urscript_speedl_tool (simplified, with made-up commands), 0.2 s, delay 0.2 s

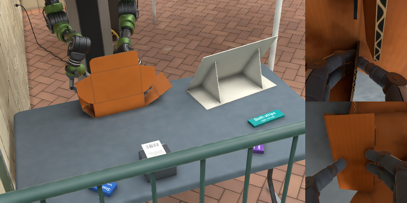R -373 1022 1608, 24 97 7, 91 -25 32, 31, tips 0 -25 145, 12 24 146, -12 23 146. L -110 1103 1658, 3 96 -28, 96 5 27, 0, tips 0 7 144, 12 -6 145, -12 -6 146. Base. Camera 1876, -3 57 82, 100 5 0

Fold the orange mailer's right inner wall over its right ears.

right: speedl(in_tool([0.028, -0.049, 0.043, -0.38, -0.37, -0.17]), a=5)
right: rq_move(141)
right: set_thumb([0.000, 0.000, 0.000])
right: set_index([0.000, 0.006, 0.001])
right: set_middle([0.000, 0.000, 0.000])
left: speedl(in_tool([0.001, -0.003, -0.001, 0.00, 0.00, 0.00]), a=5)
left: rq_move(255)
left: set_thumb([0.000, 0.000, 0.000])
left: set_index([0.000, 0.000, 0.000])
left: set_middle([0.000, 0.000, 0.000])
set_base([0.000, 0.000, 0.00])
